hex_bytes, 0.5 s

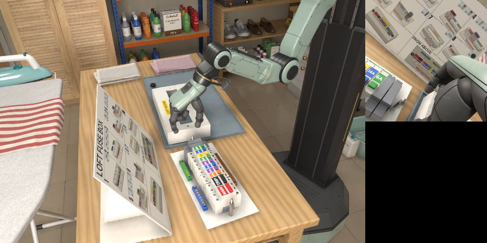R -19 642 856, 2 100 1, -95 2 -31, 37, tips 19 17 149, 20 96 150, 8 52 92, -13 48 80. Base. Camera 735, -3 59 81, 100 5 0

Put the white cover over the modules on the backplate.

8008008008008008000007FF6C97DF84F9257E67E7B6CA4A7DABDAAE7800800800
